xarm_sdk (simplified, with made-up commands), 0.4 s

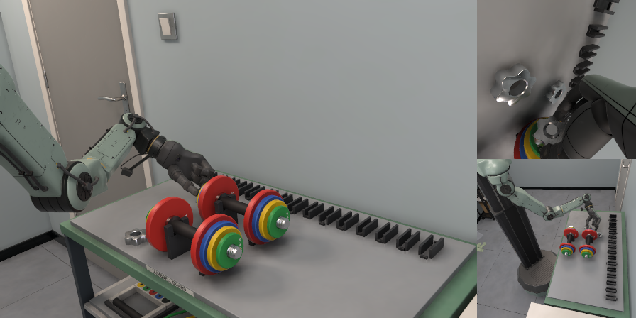R 450 407 86, 40 -84 -37, 72 54 -44, 29, tips 18 19 149, 22 83 149, 8 52 79, -13 49 71. Base. Camera 387 -696 554, 13 93 -33, 98 -17 -8
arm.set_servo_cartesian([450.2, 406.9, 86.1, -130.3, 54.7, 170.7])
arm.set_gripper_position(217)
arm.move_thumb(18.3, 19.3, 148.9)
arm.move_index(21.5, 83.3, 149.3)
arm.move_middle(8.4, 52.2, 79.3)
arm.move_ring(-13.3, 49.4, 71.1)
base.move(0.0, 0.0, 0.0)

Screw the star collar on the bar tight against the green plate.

arm.set_servo_cartesian([451.9, 408.0, 81.9, -159.7, 64.2, 145.8])
arm.set_gripper_position(105)
arm.move_thumb(25.0, 64.3, 135.5)
arm.move_index(25.8, 50.6, 137.3)
arm.move_middle(8.4, 52.7, 76.6)
arm.move_ring(-13.3, 50.1, 68.5)
base.move(0.1, 0.0, 0.0)
